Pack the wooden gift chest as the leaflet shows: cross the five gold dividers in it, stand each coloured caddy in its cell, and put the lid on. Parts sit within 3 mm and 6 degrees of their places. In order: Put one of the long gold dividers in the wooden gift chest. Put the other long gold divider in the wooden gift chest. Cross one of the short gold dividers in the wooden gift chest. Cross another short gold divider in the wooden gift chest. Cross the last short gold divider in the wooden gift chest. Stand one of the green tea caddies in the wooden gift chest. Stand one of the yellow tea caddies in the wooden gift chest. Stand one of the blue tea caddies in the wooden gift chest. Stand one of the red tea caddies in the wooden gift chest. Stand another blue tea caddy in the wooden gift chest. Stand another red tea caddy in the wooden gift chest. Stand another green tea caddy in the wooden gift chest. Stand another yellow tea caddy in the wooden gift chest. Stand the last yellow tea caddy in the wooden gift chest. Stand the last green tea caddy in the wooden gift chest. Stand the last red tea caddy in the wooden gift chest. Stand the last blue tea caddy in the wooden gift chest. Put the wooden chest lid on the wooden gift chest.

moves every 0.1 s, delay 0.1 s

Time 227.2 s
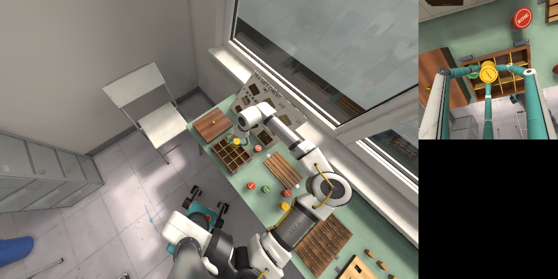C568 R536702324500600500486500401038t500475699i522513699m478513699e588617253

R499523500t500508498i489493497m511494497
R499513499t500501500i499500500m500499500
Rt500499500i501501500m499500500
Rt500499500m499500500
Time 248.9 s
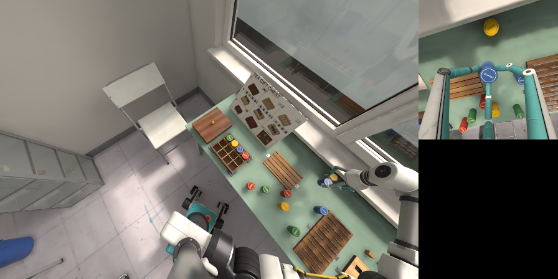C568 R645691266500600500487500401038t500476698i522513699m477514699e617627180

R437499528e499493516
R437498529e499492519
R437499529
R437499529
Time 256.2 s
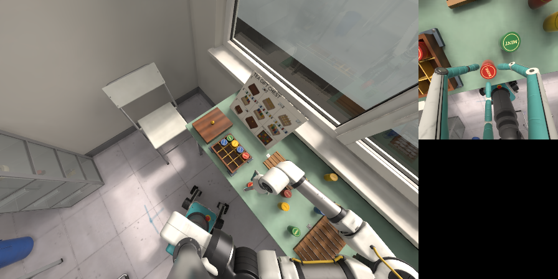C568 R555708259500600500487500401043t500472698i524514698m476514698e615620197

Rt500497502i504502502m497501502
Rt500496502i505503502m496503502
Rt500502501i499499501m501500501
Rt500506500i495497500m504498500
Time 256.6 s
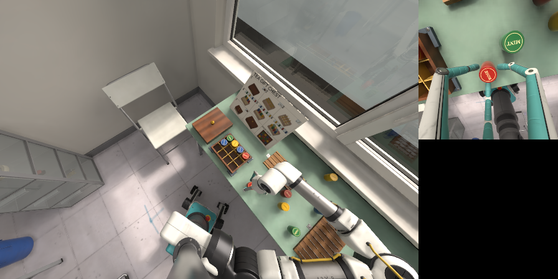C568 R555711259500600500487500401049t500469700i527516700m473516700e616621198

Rt500506500m505497500
Rt500502499i499499499m501499499
Rt500507497i491495497m509495497
Rt500514496i483491495m516491495
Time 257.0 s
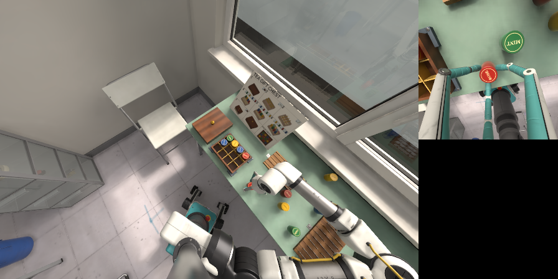C568 R555711259500600500487500401040t500474699i523513699m476514699e616621198

R499497500t500518494i477487492m523487492
R499486500t500519494i475485491m525485491
R498473500t500518495i476486492e499491491
R497457503t500517496m524485492e496483492
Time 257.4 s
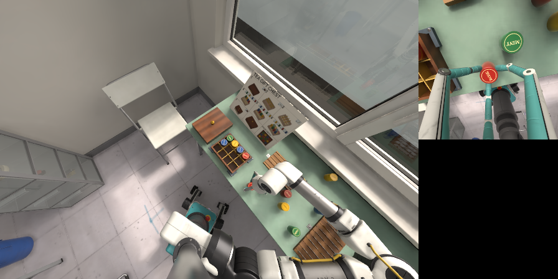C568 R555707259500600500487500401038t500477698i522513699m477514699e615620197

R494447508t500516496i477486492e494478497
R486453524m523486492e490475518
R477467540i478487493m522487493e484476542
R470483554t500516496i479488493m521488493e480479558
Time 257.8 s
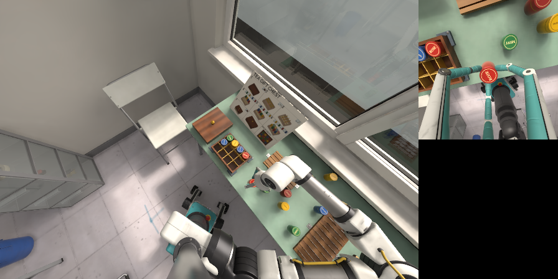C568 R552693267500600500487500401038t500476699i522513699m477514699e612612203

R467492560t500515496
R466497561i480489493m520488493
R466498561t500514496
R467500561
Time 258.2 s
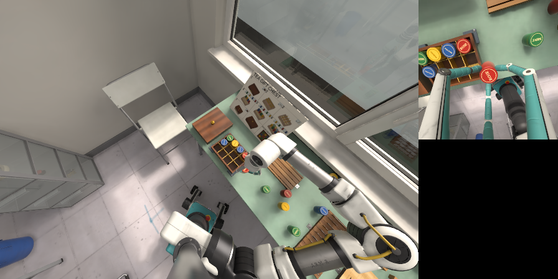C568 R541691286500600499487499401038t500476699i522513699m477514699e603607225

R467500561e468499554
R467502559e466500552
R469504556
R474507547t500515496i479488493m521488493
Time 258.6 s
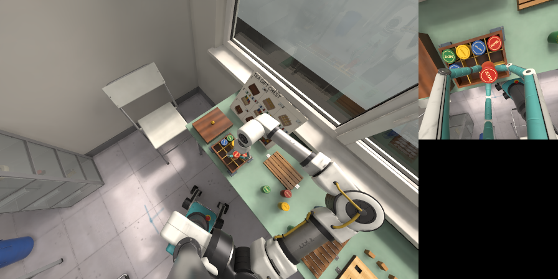C568 R531692307500600499487499401038t500476699i522513699m477514699e591606243

R481507535
R488504520
hold
hold
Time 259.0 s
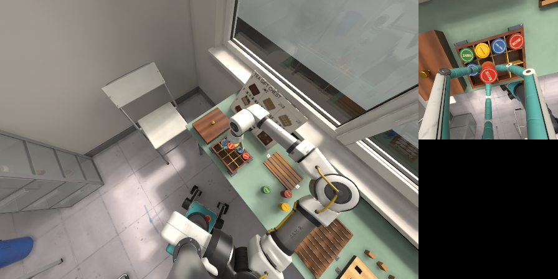C568 R526694315500600499487499401038t500476699i522513699m477514699e585608250

R499499500
hold
hold
R499509500
R499519501t500514496i479489493
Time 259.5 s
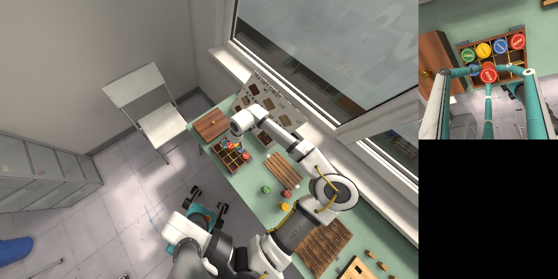C568 R526694316500600500487500401038t500476699i522513699m477514699e585608250

R499529501
R499532501
R499531499
R499528499t500511497i484492495m516491495
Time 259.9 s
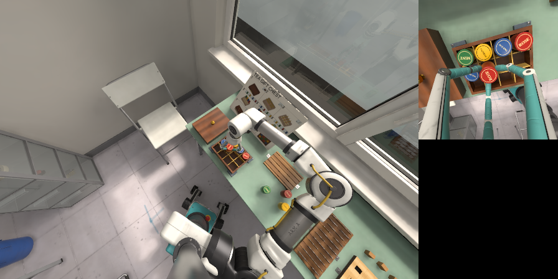C568 R526705316500600500487500401038t500476699i522513699m477514699e586613253

R499518499t500504500i495497499m505497499
R499509500t500499500i501500500m499500500
Rt500499500i501500500m499501500
Rt500499500i501501500m499501500
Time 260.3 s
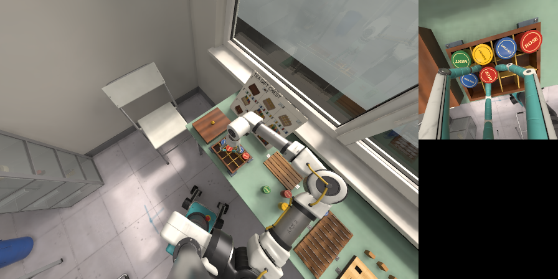C568 R526710316500600500487500401042t500474699i523514699m475515699e586616254

Rt500498500i502501500m499501500
Rt500494500i505503500m496502500
Rt500493500i505503500m495502500
Rm497501500
hold
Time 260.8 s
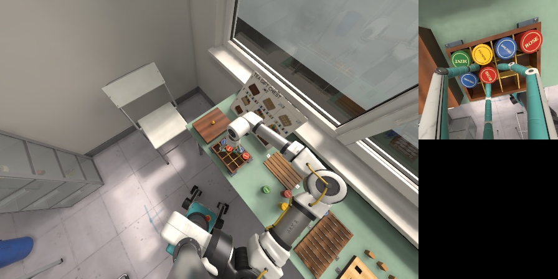C568 R526710316500600500487500401054t500467699i529517699m471517699e586616254

R499497500i501500500
R499487500
R500475498e501488493
R507465489e508482483
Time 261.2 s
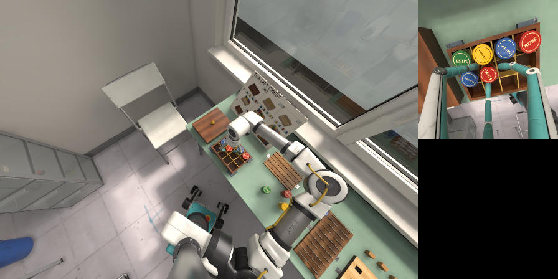C568 R526707316500600500487500401055t500466699i530517699m470517699e586614253

R516463478
R527474464t500499500
R536486455
R541495449
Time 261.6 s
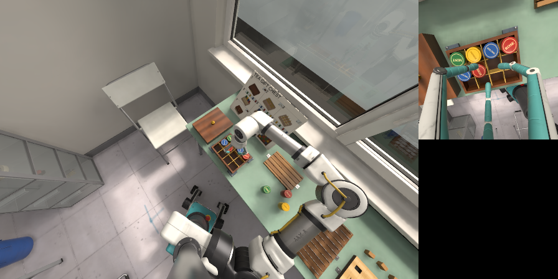C568 R535697306500600501487501401055t500466699i530517699m470517699e594609241

R542498447e538503444
R542499446e536506441
R541499446e533508438
R541499446e530512436
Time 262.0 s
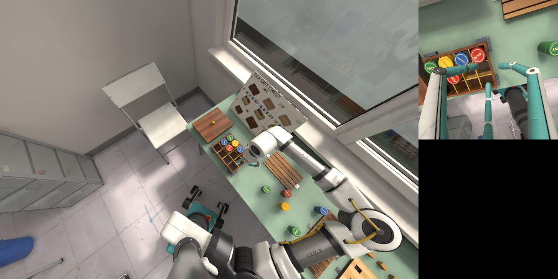C568 R549698289500600501487501401055t500466699i530517699m470517699e607611222

R541499447e528515432
R542499447e523519431
R541500447e519522430
R540504449e515525430
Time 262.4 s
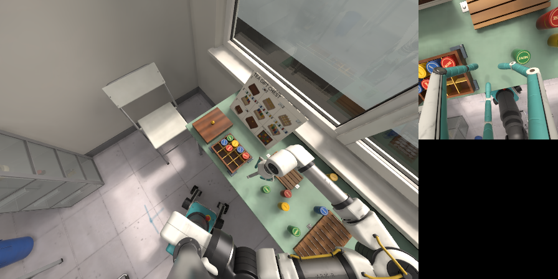C568 R563697271500600501487501401055t500466699i530517699m470517699e614616198

R537507452
R531510460
R523510470
R512506482
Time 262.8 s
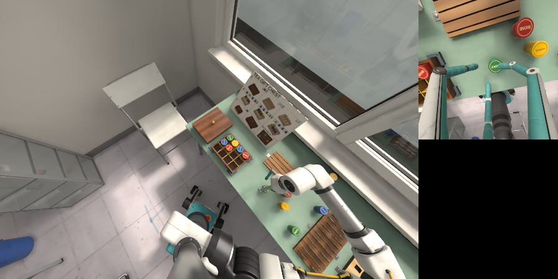C568 R575701257500600501487501401055t500466699i530517699m470517699e617625179

R505503492
R500500498
hold
hold
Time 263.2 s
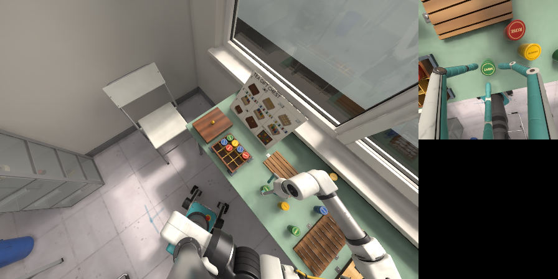C568 R576702255500600500487500401055t500466699i530517699m470517699e617627177

R499508500
R499518500t500502500i498499500m502499500
R499525499t500503500i495498499m504498499
R498524500t500510498i486492497m514492497
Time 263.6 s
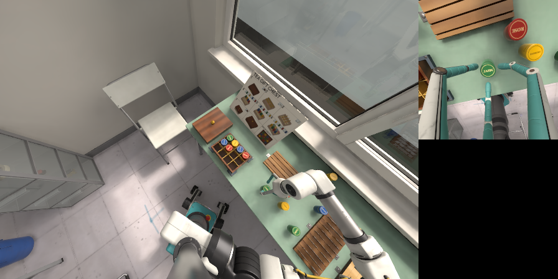C568 R576707255500600500487500401051t500467699i527516699m472516699e617628177

R498517499t500501500i498499500m501499500
Rt500498501i504502501m496502501
Ri506503502m495503502
Rt500501501i499499501m501500501
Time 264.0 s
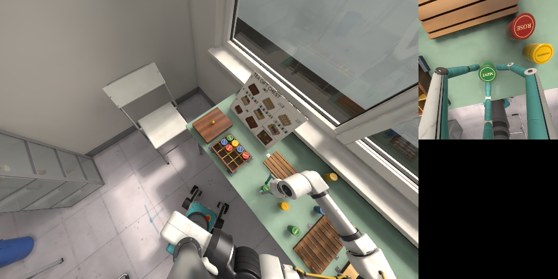C568 R576711255500600500487500401049t500469699i527515700m473515699e618630178

Rt500505500i496498500m504498500
Rt500505500i495497500m505497500
Rt500503499i496498499m503498499
Rt500511497i485491495m514492496
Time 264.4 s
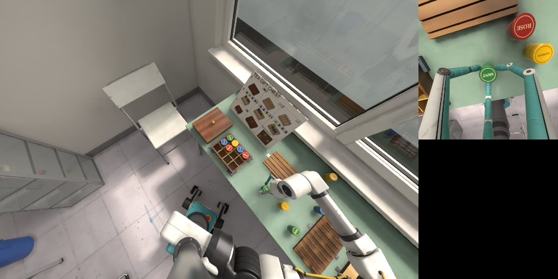C568 R576711255500600500487500401041t500473700i523514700m477514700e618630177

Rt500519494i475486491m524486491
R499497500t500521493i473484490m526485490
R499488500i475485491m525486491
R499476500t500518495i476485491
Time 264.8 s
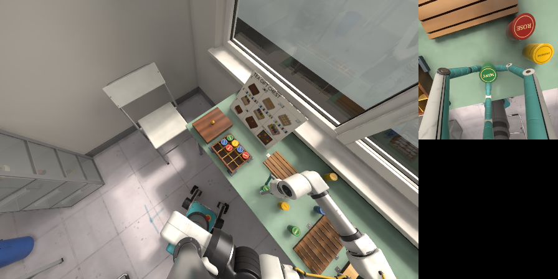C568 R576710255500600500487500401038t500475698i522513699m478513699e618630177

R498460501e496487497
R494451504i475485491m525485491e496480501
R485453516
R474463528
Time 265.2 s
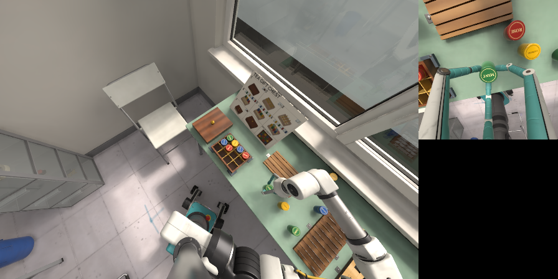C568 R575696257500600500487500401038t500475698i522513699m478513699e616623179

R465478540
R460489546
R458496548t500517496i475486491m524485491e486477564
R458499549t500516496i474490491m524485491e482480564
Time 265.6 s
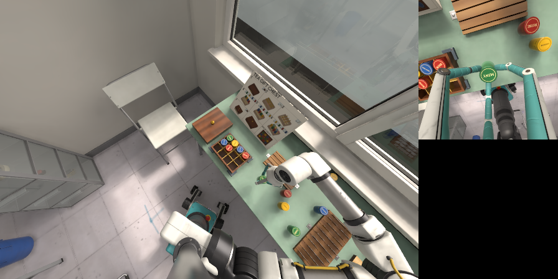C568 R563691271501600499487499401037t500475698i522510699m478514699e613614199

R457499549m523485491e479483562
R457499549t500515496i475491492e479488558
R458499549i476491492m523486492e475492558
R458500548i477491492e474495555
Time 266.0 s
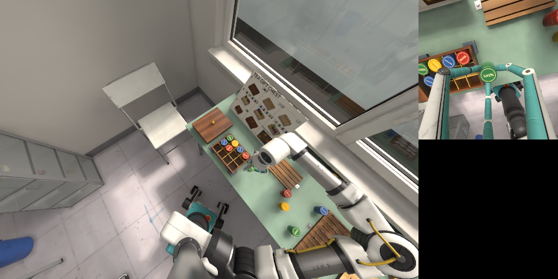C568 R549691287501600499487499401037t500476698i521511699m476513699e605607220

R459503546e471497553
R461505544
R468507536
R476506527i476492492
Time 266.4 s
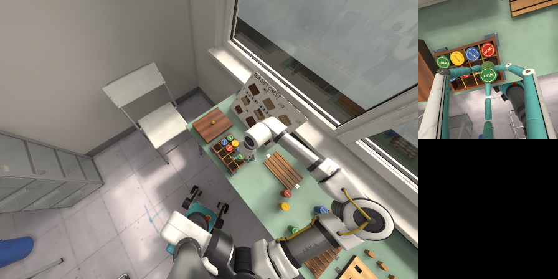C568 R537693302501600499487499401037t500476698i521511699m476513699e595606238

R486503515
R493501506
hold
hold
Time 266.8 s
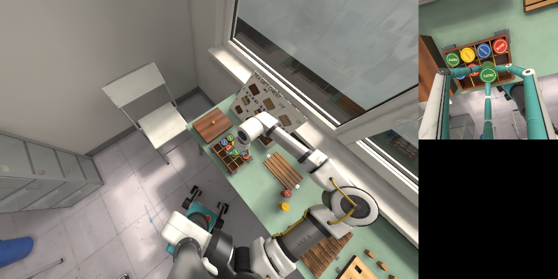C568 R534694306500600500487500401038t500476698i520512699m476513699e593607241

Rt500513497i478492493
hold
R499504500m524488492
R500513500
R501523500i478493493
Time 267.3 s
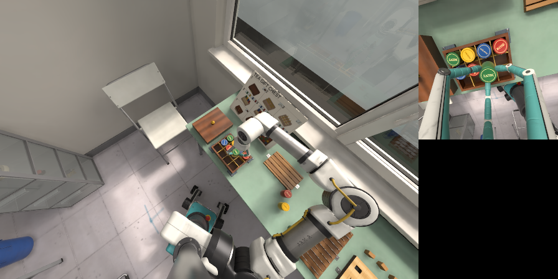C568 R534695306500600500487500401038t500476698i520513699m476513699e593608242

R501529500t500512497m524488492
R500530500i479493493
R499529499
R499522499t500506499i489496498m512494497e502511504
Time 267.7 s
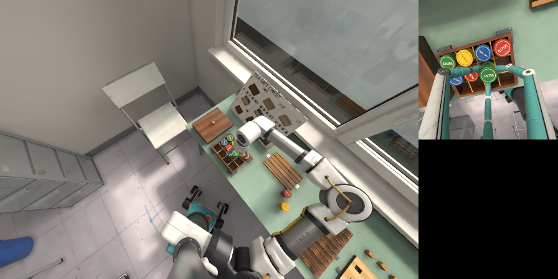C568 R534704306500600500487500401038t500476698i520513699m476513699e594613244

R498513499t500501500i499500500m500500501e501505502
Rt500499500i501500500m499500500
Rt500498500i501501500m499500500
R499499500500501500500t500498500i501501500m499501500
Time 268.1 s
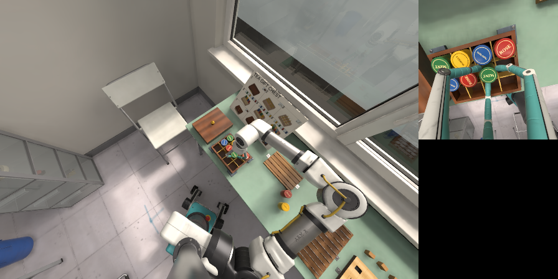C568 R534709306500600500487500401042t500474699i522514699m474514700e594613244

Rt500498500i502501500m498501500
Rt500494500i506503500m496503499
Rt500494500i506503500m497502499
Rt500495501m499501500
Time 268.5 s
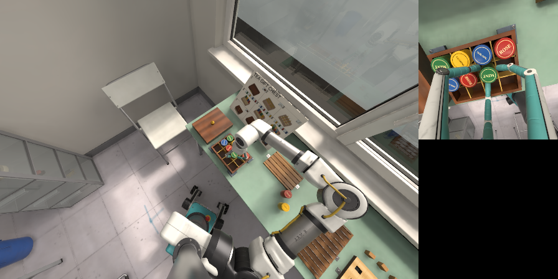C568 R534709306500600500486500401051t500469699i526516699m470516700e593613244

hold
R499493499i501500500
R499483499
R503472494
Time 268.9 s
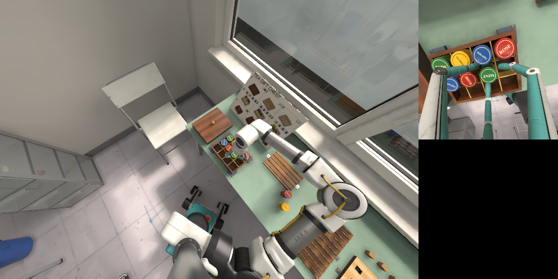C568 R534708306500600500486500401055t500466700i529517699m470517700e593612243

R511466485
R522470472
R532480462
R539491454e533503446
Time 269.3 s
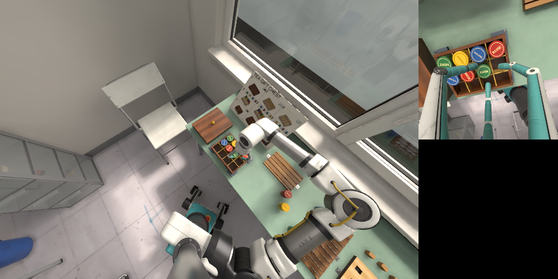C568 R539698300500600500486500401055t500466700i529517699m470517700e599609233

R542497451e532505441
R542499450
R541499450
R541500450
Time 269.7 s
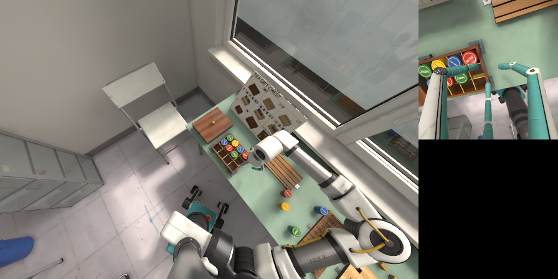C568 R553697285500600501486501401055t500466700i529517699m470517700e610612214

R542500450
R541498450e517521430
R541498450e512522429
R541499451
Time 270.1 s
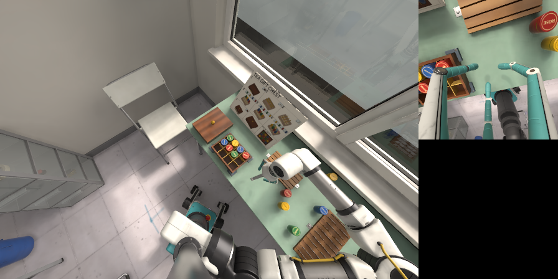C568 R568697268500600501486501401055t500466700i529517699m470517700e616619190

R541499450
R541499450
R541500450
R541502452
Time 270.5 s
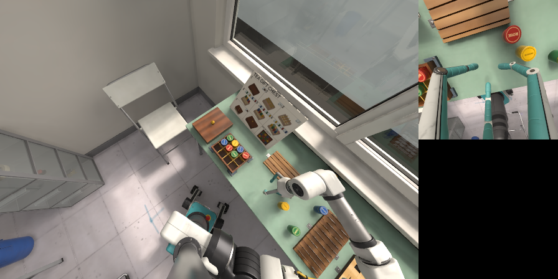C568 R582698252500600501486501401055t500466700i529517699m470517700e616631166

R539506453
R534509459
R526510467
R517508478
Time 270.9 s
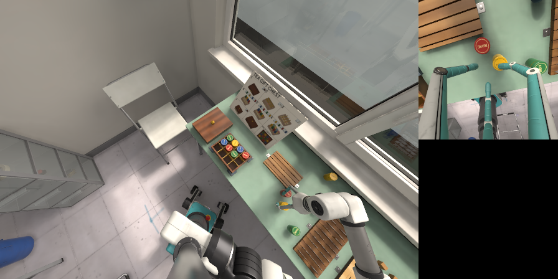C568 R595700237499600501486501401055t500466700i529517699m470517700e611644149

hold
hold
hold
hold
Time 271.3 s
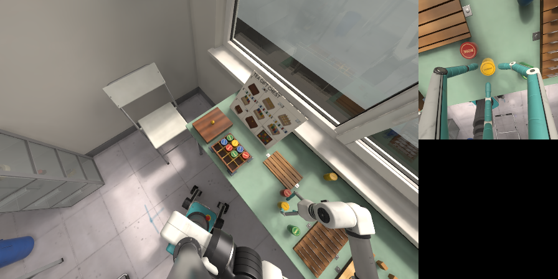C568 R598702233500600500486500401055t500466700i529517699m470517700e610646146

R498509500
R498518500t500503500i498498500m503499500
R498525500t500505499i495497499m506497499
R499524500t500502500i498499500m502499500
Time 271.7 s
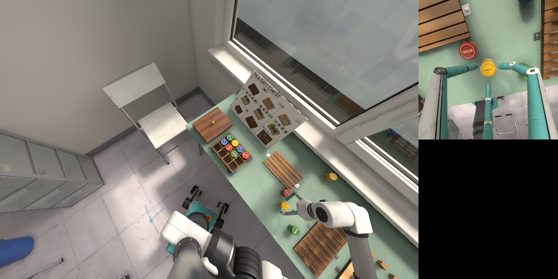C568 R598706233500600500486500401052t500468700i528516699m472516700e610647146

R499516500
R499508500
hold
Rt500503500i498499500m503498500
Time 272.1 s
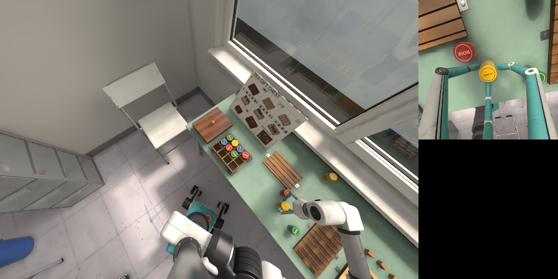C568 R598711233500600500486500401049t500469700i527516699m473515700e610647145

Rt500505500i496498500m505497500
Rt500505500i496498500m505497500
Rt500501500i500499500m501499500
Rt500509497i490494497m511493496
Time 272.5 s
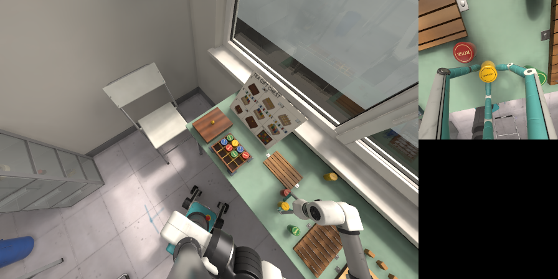C568 R598711233500600500486500401042t500472700i524514699m477514700e610648145

Rt500517495i480488493m521487492
R499496500t500520494i475486491m526485490
R498486499m524485491
R498473500t500518495i477486492
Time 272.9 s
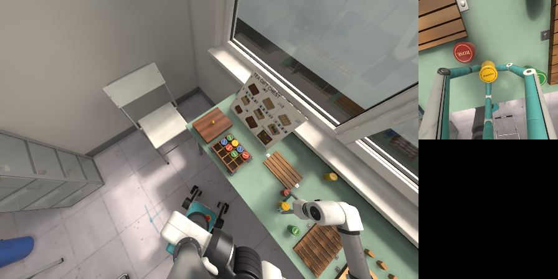C568 R598710233500600500486500401038t500475699i522513699m479513699e610647145

R496457502i478486492
R492448507t500517495m523485491
R481453520
R469466533
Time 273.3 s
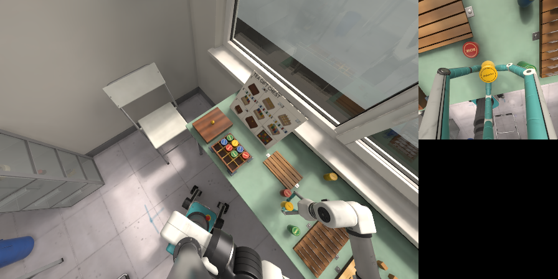C568 R596696236500600500486500401038t500475699i522513699m479513699e612643150

R459482544
R454492549e509454557
R452497551e506453560
R453498551e501456563
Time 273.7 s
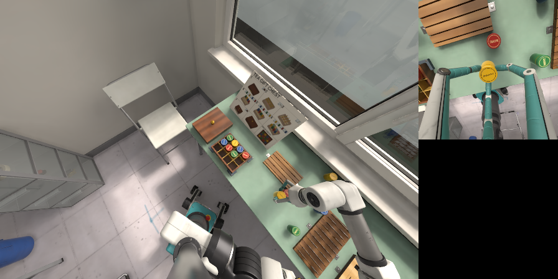C568 R582691251501600499486499401038t500475699i522513699m479513699e616627170

R452499551e497463566
R452499551e493469568
R452499550e489475568
R452498550e486479566
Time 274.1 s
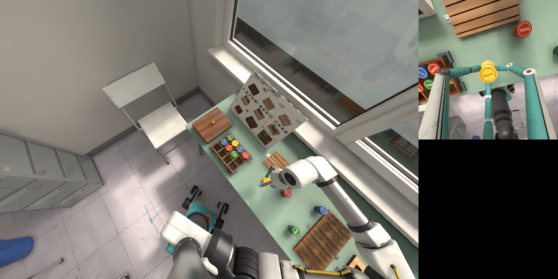C568 R567691268501600499486499401038t500475699i522513699m479513699e614614194

R453499550e482482565
R453500551e478484564
R454502549e476490562
R456505547e475494558
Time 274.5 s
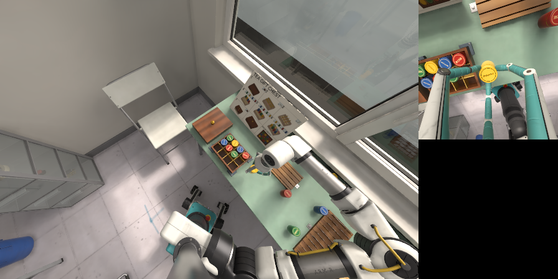C568 R551691285501600499486499401038t500475699i522513699m479513699e606607217

R463507539e478498547
R472506529
R483504516
R492502507
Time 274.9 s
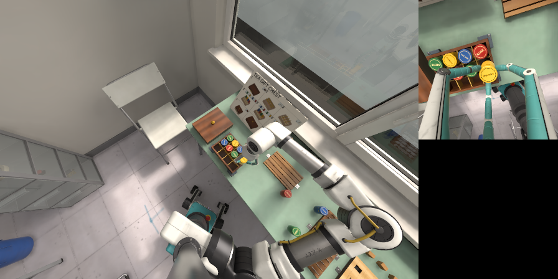C568 R542694296500600499486499401038t500475699i522513699m479513699e600606231

hold
hold
hold
hold
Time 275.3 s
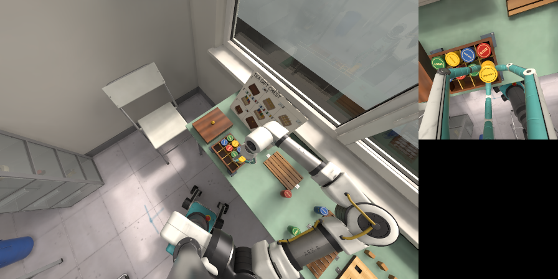C568 R541694296500600500486500401038t500475699i522513699m479513699e600607231

hold
R498508500
R498519499
R498529499
R498532500
